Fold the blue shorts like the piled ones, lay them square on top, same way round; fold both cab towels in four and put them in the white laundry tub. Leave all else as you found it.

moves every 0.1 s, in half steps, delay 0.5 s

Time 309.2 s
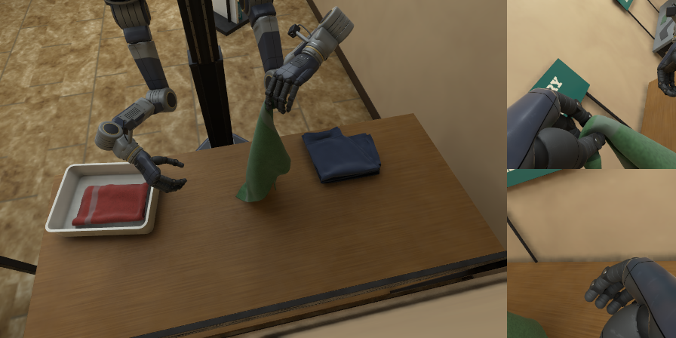C560 R439685354579558520524500403045t515517624i521577625m504577625r488577622l473580609e406689436 L514633376476588458569546556000t524443620i521426625m505454625r487444622l472442609e519665434

hold
hold
hold
hold
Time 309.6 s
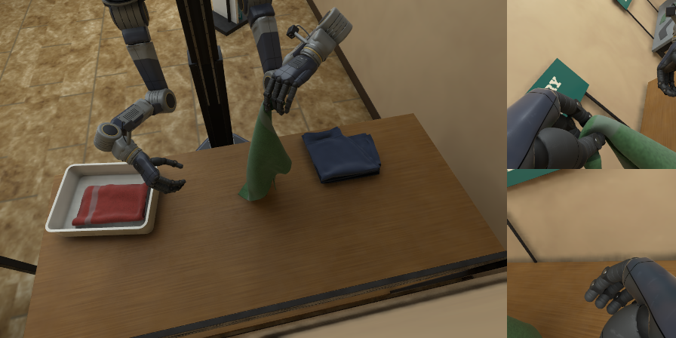C560 R438686353579557520524500403045t515517624i521577625m504577625r488577622l473580609e407690437 L513633375476588459570545556000t524443620i521426625m505454625r487444622l472442609e519665434

hold
hold
hold
hold
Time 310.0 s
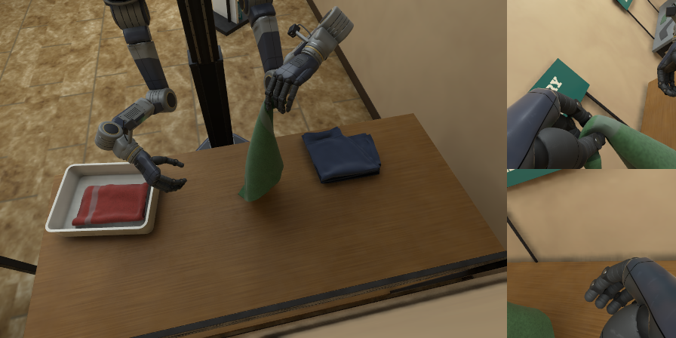C560 R439686354579557520524500403045t515517624i521577625m504577625r488577622l473580609e407690437 L514633376476588459569546556000t524443620i521426625m505454625r487444622l472442609e519665435

hold
hold
hold
hold
